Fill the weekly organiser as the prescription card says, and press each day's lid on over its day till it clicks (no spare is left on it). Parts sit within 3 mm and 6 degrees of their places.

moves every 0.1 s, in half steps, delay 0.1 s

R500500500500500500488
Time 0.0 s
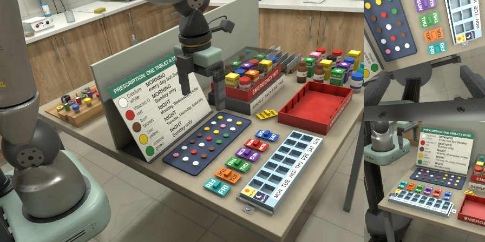C532 R501593408500600500563500422110e420500388

R495512505500498500500
R490530513500496500472
R483556522500494500500
R478578529500492500475
R476590531500490500500
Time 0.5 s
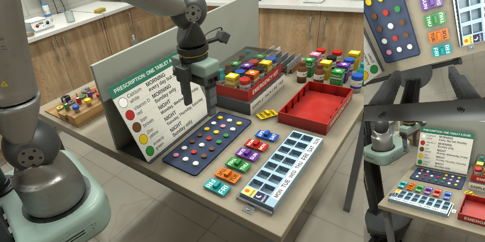C532 R498602411500600500565500424059e421500389

R478592529500490500480
R480594526500490500500
R483596524500490500500
R485598518500490500500
R488598513500490500500
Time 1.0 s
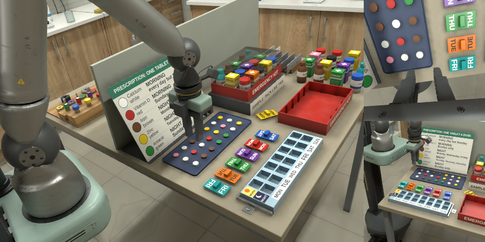C532 R492629419500600499572500431028e433504395

R493586509502490498500
R497566506502492498500
R500538500
R500514500
R498502500500500500500
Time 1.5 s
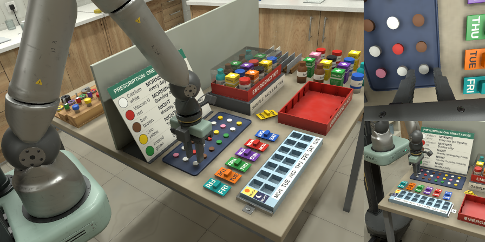C532 R491646420500600500577500436028e447510402

hold
hold
R500508500
R500522500
R498526502
R498518502
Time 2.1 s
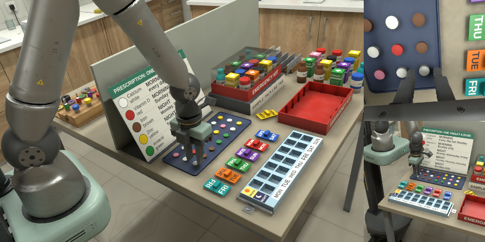C532 R491649420500600500577500436028e449512403

R500508500
hold
hold
R500500500500500500487
hold
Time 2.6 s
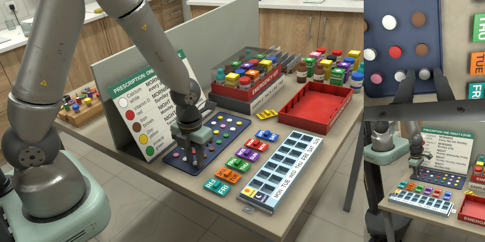C532 R491651420500600500577500436028e451513404

hold
hold
R502496498
R507480495
R518464486
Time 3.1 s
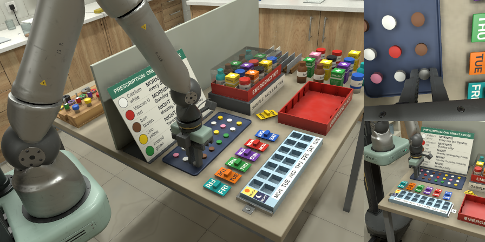C532 R491650420500600500577500436017e451513404

R538458469
R561462452
R570472443
R572482441
R574490441
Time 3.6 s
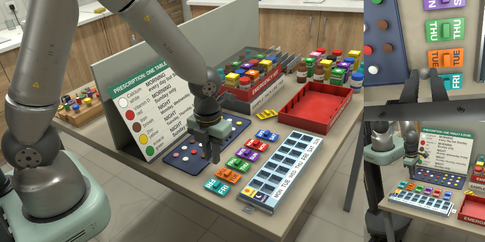C532 R505641409500600500577500436017e450511397

R577496440
R577504440
R570512443
R554520457
R536524473
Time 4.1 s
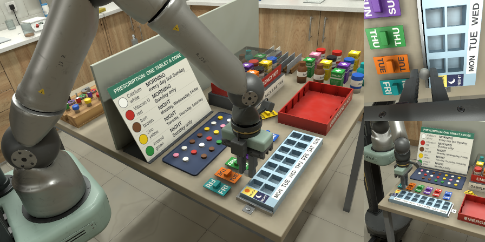C532 R525642393500600500577501436017e461517390

R516524486
R505518495
R500510500
hold
hold
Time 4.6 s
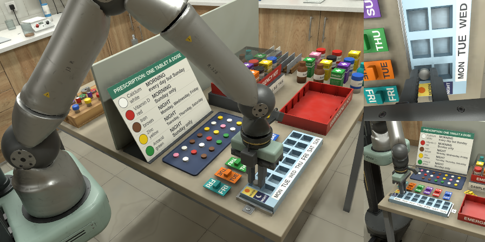C532 R529646391500600500577500436017e467521389

R500500500500500500511
hold
hold
hold
hold
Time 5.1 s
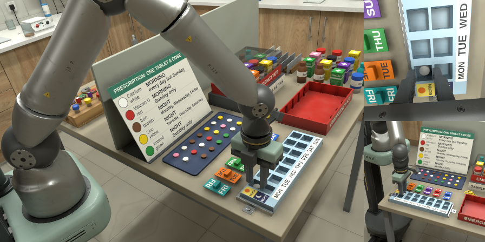C532 R529646391500600500577500436028e467522389

hold
R490488513
R476478527
R461478547
R449484562
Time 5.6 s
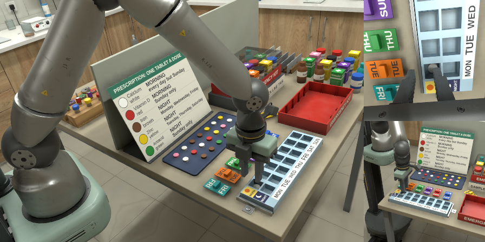C532 R525643395500600500577500436028e464519390

R442490571
R440494573
R440498573
R440504571
R440510571
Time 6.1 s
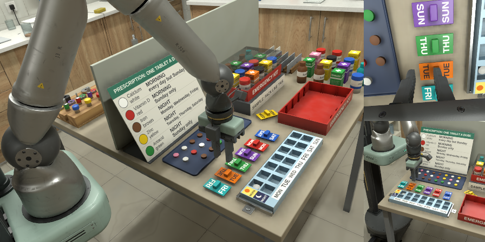C532 R509641414500600500577500436028e454513398

R445514567
R457518553
R473522535
R486516516
hold
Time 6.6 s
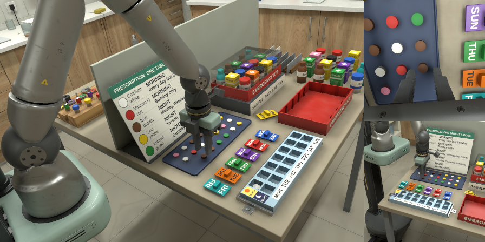C532 R497646428500600500577500436028e450513406

hold
hold
R502514500
R502528498
R502526498
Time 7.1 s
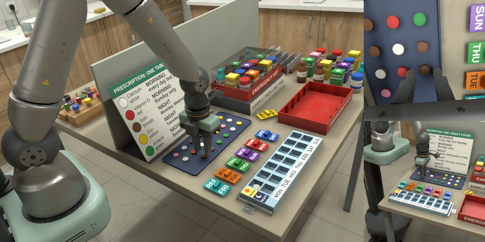C532 R497648428500600500577500436028e451514406

R500514500
hold
hold
R500500500500500500487
hold
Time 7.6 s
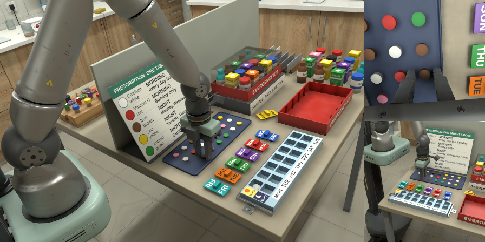C532 R497651428500600500577500436027e454516408

hold
hold
R502496498
R507482493
R514468484
R529462464
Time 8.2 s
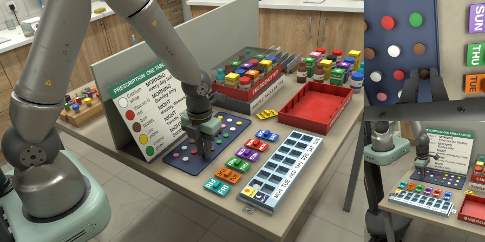C532 R498649427500600500577500436017e453515407

R546464446
R557472435
R559480433
R560488431
R560492429
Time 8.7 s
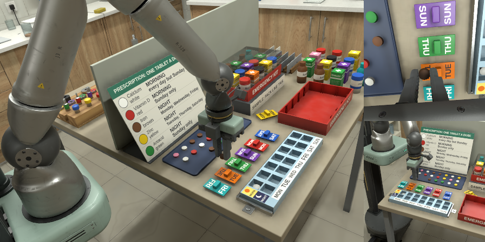C532 R512641411500600500577500436017e454513398

R560496431
R560500431
R560506431
R557512433
R545518448
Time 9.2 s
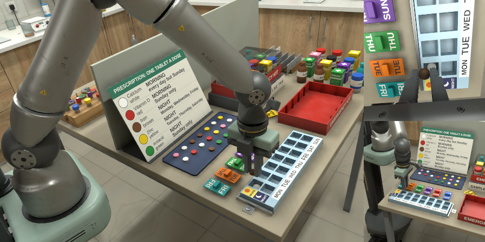C532 R529641392499600500577501436017e463518390

R531522464
R515522482
R505520495
hold
R500504502
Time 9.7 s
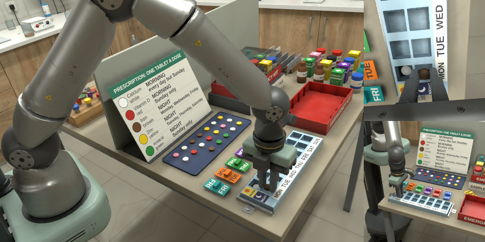C532 R535646386500600500577500436017e470524386

hold
hold
R500500500500500500511
hold
hold
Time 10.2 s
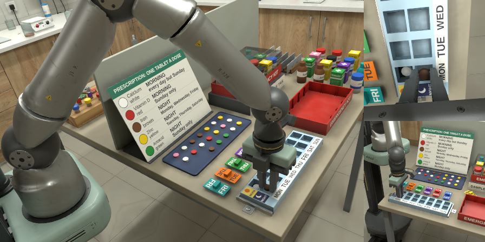C532 R535646386500600500577500436028e470524386

hold
hold
hold
R500500498
R503502496500500500472
hold
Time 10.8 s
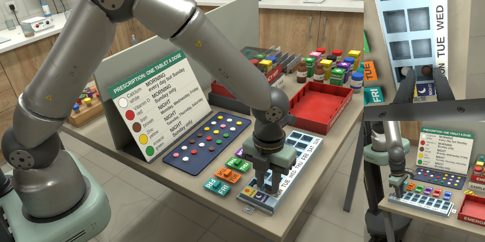C532 R535646386500600500577500436028e470524386

hold
hold
hold
R500508500
R500516500
R500516500
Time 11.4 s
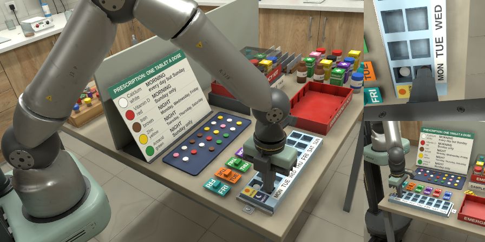C532 R535647385500600500577500436000e471525386

R500510500
R497504504
R495504507
hold
R497500504
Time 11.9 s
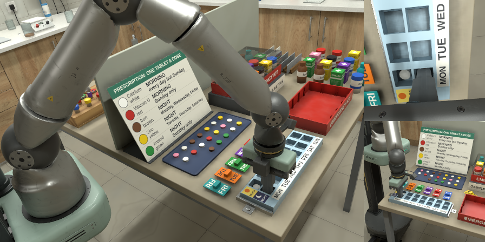C532 R534649386500600500577500436000e472525386

R500490502
R500478500
R502480498
R503490496500500500528
hold
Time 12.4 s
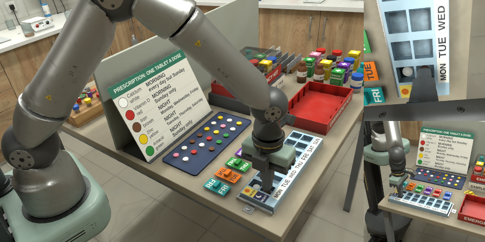C532 R534646386500600500577500436000e470524386

hold
hold
hold
hold
R487490510
R469480524
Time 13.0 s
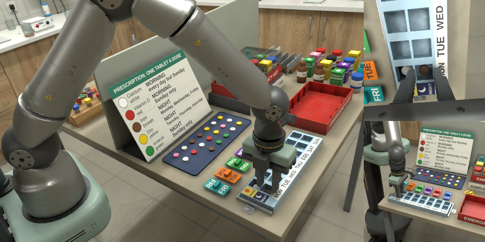C532 R534646386500600500577500436028e470524386

R446478543
R430484557
R423490564
R421494564
R421496564
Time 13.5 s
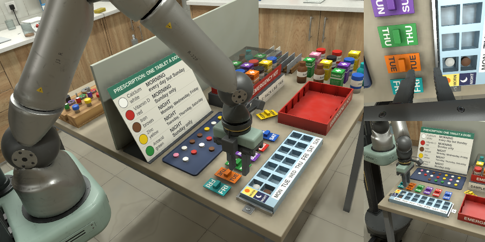C532 R517641400500600500577500436028e459515391

R421500564
R421504564
R423506564
R423510564
R425514561
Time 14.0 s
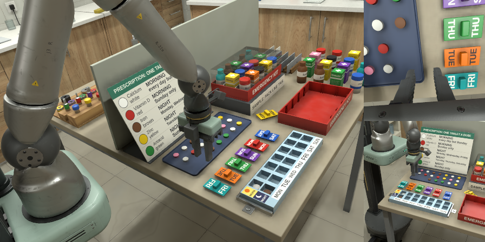C532 R495642417500600500577500436028e447510398

R441520547
R462524531
R482516516
hold
hold
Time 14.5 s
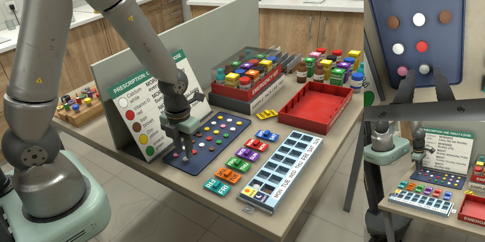C532 R483646426500600500577500436028e444509404

hold
hold
hold
R500516500
R500528500
R502524500
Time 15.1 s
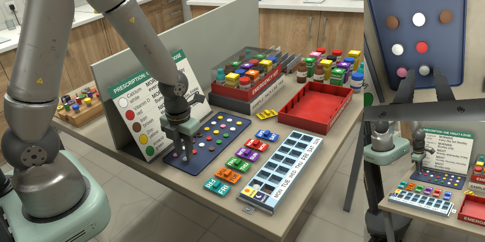C532 R483649426500600500577500436028e445510405

R500514500
hold
hold
R500500500500500500487
hold
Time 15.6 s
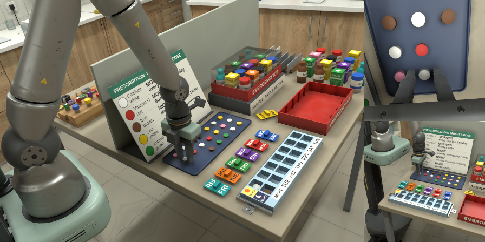C532 R483651426500600500577500436028e448512407

hold
hold
R502498498
R509482495
R520466489
R544462476
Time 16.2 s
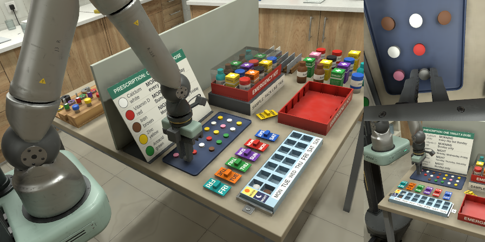C532 R485649426500600500577500436017e447511406

R565464464
R578472458
R581480454
R581488454
R583492455
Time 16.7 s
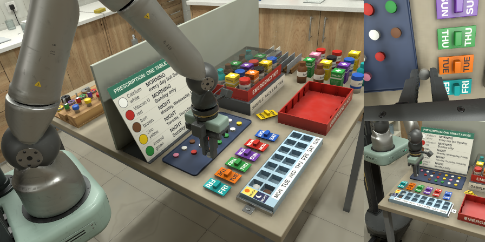C532 R504641415500600500577500436017e449511399

R583496453
R583500453
R581506454
R579512456
R563518466
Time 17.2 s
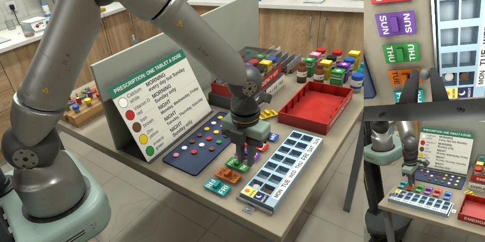C532 R527641403499600500577501436017e462518394

R543522478
R520522489
R504520497
R500512500
hold
